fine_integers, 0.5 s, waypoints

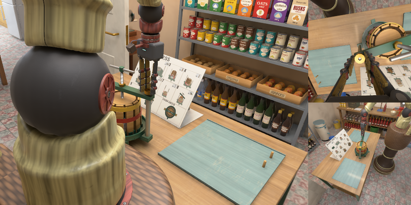R 544 234 270, 0 -1 -100, 22 98 -1, 31. Base. Camera -144 -268 678, 72 50 -48, 59 -81 4
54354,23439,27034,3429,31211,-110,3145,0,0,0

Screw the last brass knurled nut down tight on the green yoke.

54324,23637,26952,19182,24899,79,2161,-4,6,3
